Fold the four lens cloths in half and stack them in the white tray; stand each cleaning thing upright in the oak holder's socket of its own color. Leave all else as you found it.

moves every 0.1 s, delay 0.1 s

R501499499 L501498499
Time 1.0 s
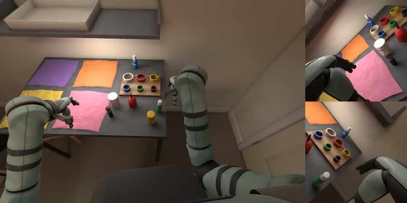C556 R521616346500600500490500599081t513490603i518589604m503590605e542619270 L422621324500600500510500401081t513510603i518411604m503410605e411619242 E494552

E510491
E536471
E568445
E592425
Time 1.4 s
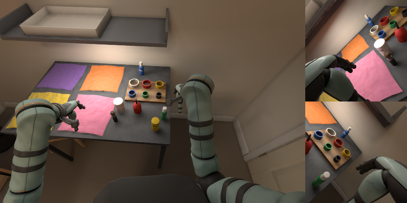C550 R535618341500600500503500600081t513490603i518589604m503590605e546620262 L434622331500600500497500400081t513510603i518411604m503410605e412620252 E501546

E598420
E582433
E551458
hold
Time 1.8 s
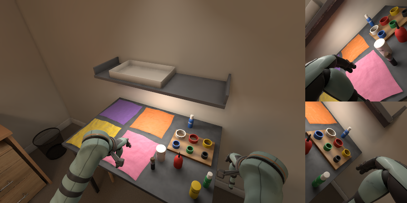C532 R570623317500600500539500592081t513490603i518589604m503590605e552625239 L472627345500600500461500408081t513510603i518411604m503410605e424625278 E522529

hold
hold
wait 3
R500498499
Re508501499
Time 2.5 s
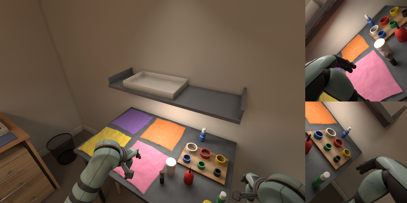C531 R573623314500600500541500591081t513490603i518589604m503590605e552625238 L476627345500600500459500409081t513510603i518411604m503410605e425625280 E524528

Re512501498
hold
hold
L500499499
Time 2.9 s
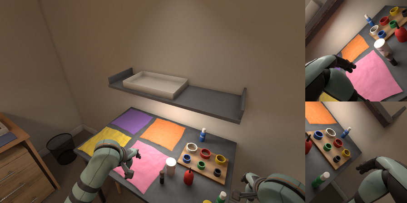C531 R573623314500600500541500591081t513490603i518589604m503590605e555625237 L476627345500600500459500409081t513510603i518411604m503410605e425625280 E524528

hold
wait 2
B501504499
B502512497
B504523495
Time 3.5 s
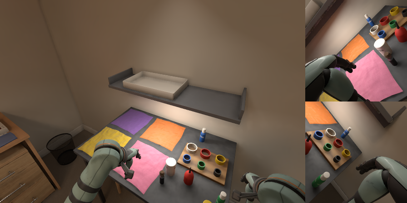C531 R572623315500600500541500591081t513490603i518589604m503590605e553626238 L475627346499600500459500409081t513510603i518411604m503410605e423625281 E524528

B507534492
B509544490
B510551488
B511557486
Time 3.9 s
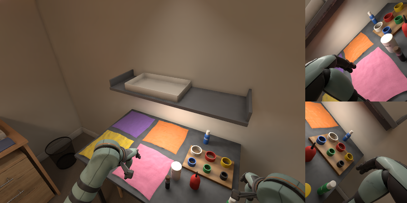C531 R572623315500600500541500591081t513490603i518589604m503590605e552625240 L475627346500600500459500409081t513510603i518411604m503410605e422625283 E524528

B512561486
B512562486
B512562485
B512561485
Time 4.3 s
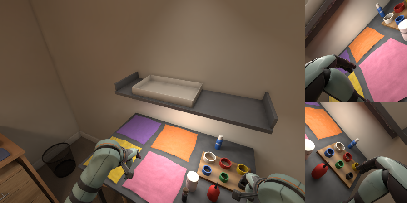C531 R573623314500600500541500591081t513490603i518589604m503590605e552625239 L476628345500600500459500409081t513510603i518411604m503410605e423625282 E524528

B511557487
B510550488
B509542490
B507534492
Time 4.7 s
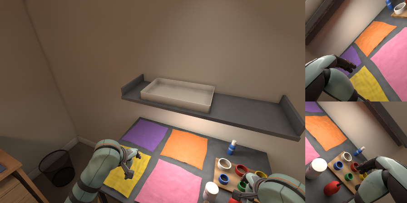C531 R574623314500600499541500591081t513490603i518589604m503590605e555626237 L477628345500600500459500409081t513510603i518411604m503410605e425625280 E524528

B504524495
B502512497
B503506499
B509510500
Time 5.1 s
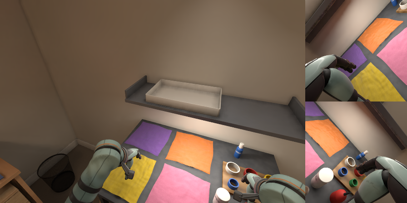C531 R574623313500600499541500591081t513490603i518589604m503590605e557626236 L477628344500600500459500409081t513510603i518411604m503410605e427625279 E524528

B518521500
B526532500
B532540500
B536544500
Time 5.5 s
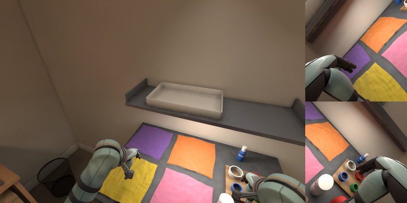C531 R572623315500600500541500591081t513490603i518589604m503590605e554625239 L475627346500600500459500409081t513510603i518411604m503410605e424625281 E524528

B536544500
B533541500
B528534500
B521525500
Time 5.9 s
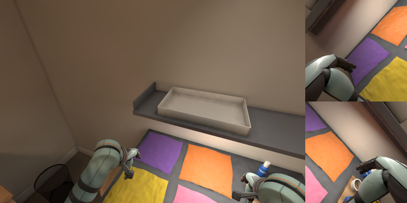C531 R573623313500600499541501591081t513490603i518589604m503590605e555625237 L476628344500600499459500409081t513510603i518411604m503410605e425625280 E524528

B512514500
hold
hold
hold
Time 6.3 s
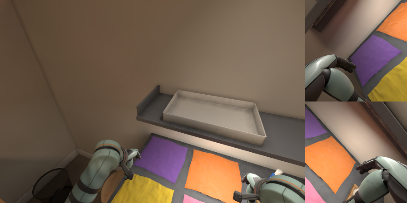C531 R573623313500600499541500591081t513490603i518589604m503590605e556626235 L476628344500600500459500409081t513510603i518411604m503410605e426625278 E524528

hold
hold
L499500502 E499501
R500499499 E484516
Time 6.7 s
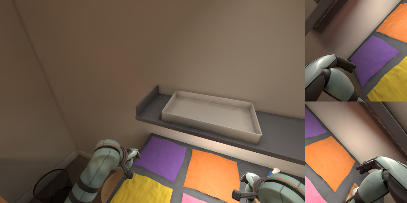C531 R573623314500600500541500591081t513490603i518589604m503590605e555625238 L476628345500600500459500409081t513510603i518411604m503410605e425625280 E524528

E457544
E429572
E415585
E424575
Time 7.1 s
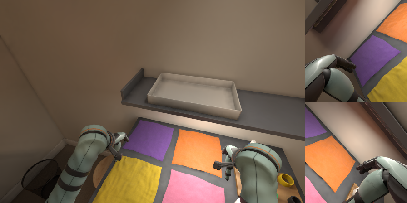C545 R550619333500600500518500598081t513490603i518589604m503590605e552621254 L449623339500600500482500402081t513510603i518411604m503410605e415621263 E510542

E451549
hold
hold
hold
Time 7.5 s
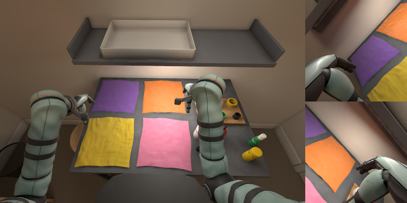C555 R533617343500600500501500600081t513490603i518589604m503590605e548619265 L432621332500600500499500400081t513510603i518411604m503410605e412619251 E500552

hold
hold
hold
R501499496t500503501i500497501m500497500 L507499498t500497501i500503501m500503500
R501500492t500509501i500491501m500491500e507502496 L516501496t500492501i500509501m500509500
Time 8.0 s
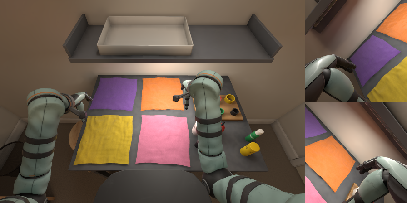C555 R533617342500600500501500600081t513490603i518588604m503589605e548619265 L433621331500600500499500400081t513510603i518411604m503411605e413619251 E500552

R501503487t500512501i500489501m500488500e515504493 L525503494t500488501i500511501m500512500
R502505483t500512500i500489500m500488500e519505490 L533504493t500488500i500512500m500512500
R502507482t500504500i500499500m500499500e521505488 L535506492t500496500i500501500m500501500
R502510483t500514500i500491500m500496500e523504487 L535509492t500485500i500509500m500504500
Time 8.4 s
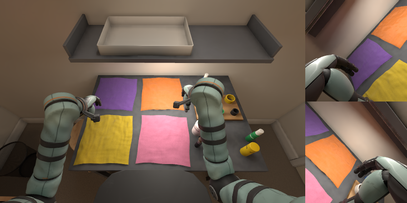C555 R533620335500600500501500600062t513503605i518577606m503578605e556621260 L447624328500600500499500400062t513497605i518423606m504422605e419621250 E500552

R502512484t500502500i500497500m500497500e526503487 L534511493t500498500i500499500m500501500
R501514484t500511500i500494500m500495500e528502488 L532512493t500488500i500507500m500505500
R501516484t500496500i500502500m500498500e528501487 L532514493t500504500i500499500m500502500e507502497
R502517485e523501485 L532516493e498500502
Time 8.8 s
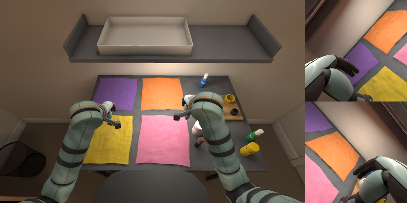C555 R533627328500600500501500600051t513509605i518572606m503574605e568622255 L462631326500600500499500400051t513490605i518428606m504426605e425623249 E500552

R502520485 L530518493e498500502
R502521486e511501478 L528519494e505501500
R503522487e510500479 L527520494e508501499
R503524488 L527521494e507501499
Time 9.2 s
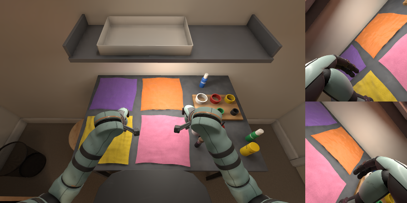C555 R535637323500600500501500600056t513505605i518574606m503574605e574623246 L475640323500600500500500400056t513495605i518427606m504426605e427623249 E500552

R502527489 L525523495e502500503
R502528490500501500500 L523525495500501500500e498499506
R503531492500502500500 L520527495500502500500
R503532493500503500500 L516528496500503499500
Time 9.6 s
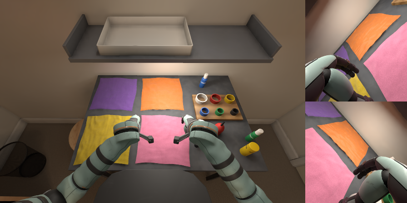C555 R536651319500600500503500600056t513505605i518574606m503574605e580621239 L484653321499600500498500400056t513495605i518427606m504426605e427623251 E500552

R502529494500503500500 L513525497500503499500
R502524495 L509521498500503499500
R501517497501501501500 L507515498
R501511498 L504509498
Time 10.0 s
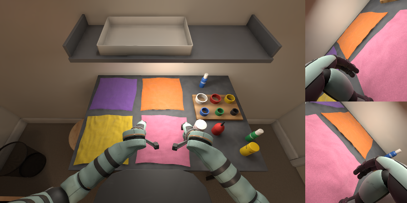C555 R536661318500600500506500600056t513505605i518574606m503574605e581621236 L488662320500600500494500400056t513495605i518427606m504426605e427623252 E500552

R500505499500501500500 L502503499
R500500499
hold
hold
hold
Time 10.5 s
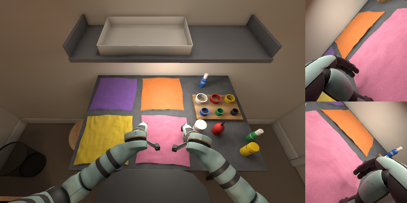C555 R537662317500600500506500600056t513505605i518574606m503574605e581621235 L489662321500600500494500400056t513495605i518427606m504426605e428623252 E500552

hold
R499497499 L499498499
L499497499
hold
R500498499
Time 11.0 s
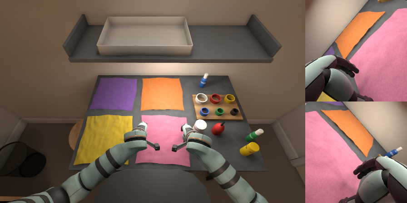C555 R536662317500600500506500600056t513505605i518574606m503574605e581621235 L488662320500600500494500400056t513495605i518427606m504426605e428623252 E500552

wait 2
R500501499 L500501499
R500506499 L500506499
R500509499 L500509499
R500509500 L500509499
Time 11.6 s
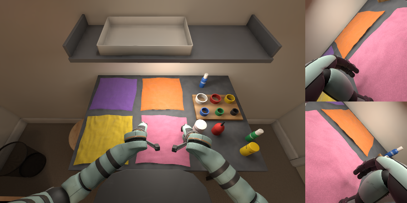C555 R537665317500600500506500600056t513505605i518574606m503574605e581621235 L489665320500600500494500400056t513495605i518427606m504426605e427623252 E500552

R499507500 L499507499
R499501499 L500504499
L500502499
R500499499 L500501500
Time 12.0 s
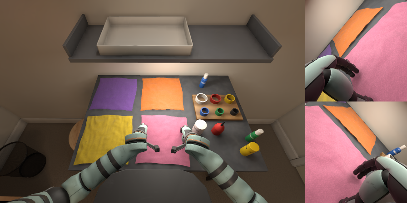C555 R536666317500600500506500600056t513505605i518574606m503574605e581621235 L489668320500600500494500400056t513495605i518427606m504426605e427623252 E500552

L499501500
R500500500 L500501499
R500501500
L500500499
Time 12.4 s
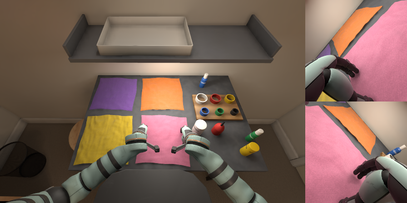C555 R536667317500600500506500600056t513505605i518574606m503574605e581621235 L489668320500600500494500400056t513495605i518426606m503426605e427623252 E500552

Lt500497500i500501500m500502500
R500498499 L500499499500501500500t500491500i500505500m500504500
Lt501485499i500509500m500506500
L499500500500500500500t501488499
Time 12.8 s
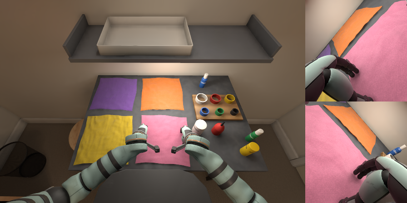C555 R536667317500600500506500600056t513505605i518574606m503574605e581621235 L489668320500600500493500400050t513490605i518429606m503427605e427623252 E500552

Lm500506500
Lt500497499i500505499m500507499
Lt499500500i500504499m500506500
R500500499 Lt499502500m500505500
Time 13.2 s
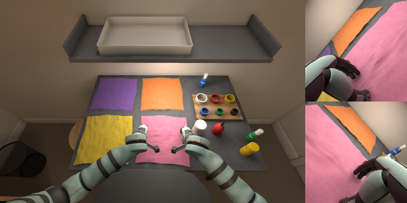C555 R536667317500600500506500600056t513505605i518574606m503574605e581621235 L489668321500600500494500400034t514481604i518434605m503434605e427623252 E500552

R500501499 L500500498
R499501499 L500501498
R499501500 Lt500502500
hold
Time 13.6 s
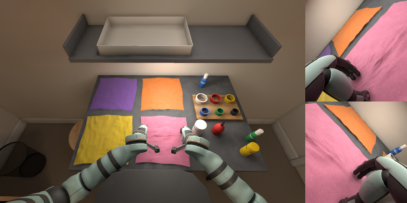C555 R536668317500600500506500600056t513505605i518574606m503574605e581621236 L489668321500600501494501400034t513482604i518436605m503434605e427623252 E500552

R500500499
Rt500502500i500499500m500499500
R500500499t500507500i500496500m500497500
R500501499t501512500i500493500m500495500 Li500499500
L499502499
Rt501509500i500496500
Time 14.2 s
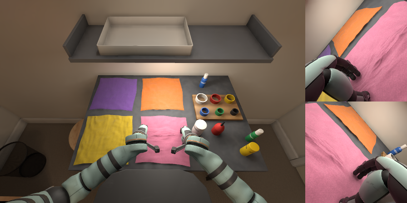C555 R537669317500600500506500600051t513508605i518570606m503572605e581621236 L489669321500600501494501400036t513483604i518436605m503434605e427623253 E500552

Rt500506500m500497500
Rt500504500i500499500 Lt500502500
Rt500503500i500500499
Rt500502500i500501500m500499500
Rt500502499
Rt500509499i500497500m500497500 Lt500494500i500504500m500505500
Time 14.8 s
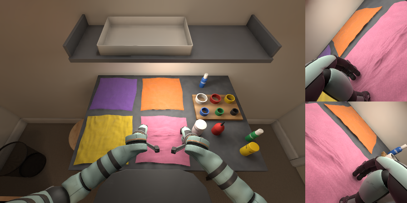C555 R536669317500600500506500600048t513509605i518569606m503569605e581621236 L489669321500600501494501400036t513484604i518436605m503435605e427623253 E500552

Rt501520497i500489499m500493499 Lt501484497i500511499m500508499
R500502500t502531493i499481497m500488498 L499501498t502474492i499517496m500512497
Rt503530491i499480495m500485497 Lt503474491i499517495m500514497
Rt502522492i499479495m500487498 L500501499t502482493i499513496m500513497
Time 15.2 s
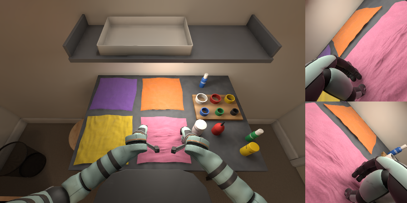C555 R536669318500600500506500600010t514535600i517557604m503559603e581621235 L489669320500600500494500400001t515461598i517452602m503444603e427623252 E500552

Rt501512495i500484495m500489498 Li500508498m500509499
R500498499i500489497m500491499 L500498499t498515507i501496504m500499503
Rt501509496i500487496m500493499 Lt498512507i501496503m500499503
Rt501511495i500486495m501493498 Lt499508505i501498502m500501502
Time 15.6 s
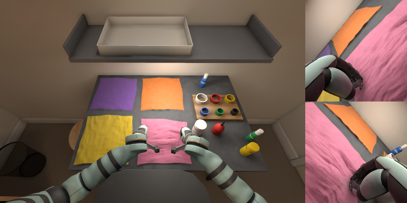C555 R537669318500600500506500600000t515540599i517551603m503549603e581621236 L489669321500600500494500400004t513467603i517452604m503449604e427623252 E500552

Rt501512495i500485495m501494499 Lt500500502i500501501
Rt501513494i499484494m500494498 Lt500498501i500502501m500503501
Rt501514494m500493498 Lt500497501i500503501m500504501
Rt501515493i499483493m500493498 Lt500495500i500505500m500505500
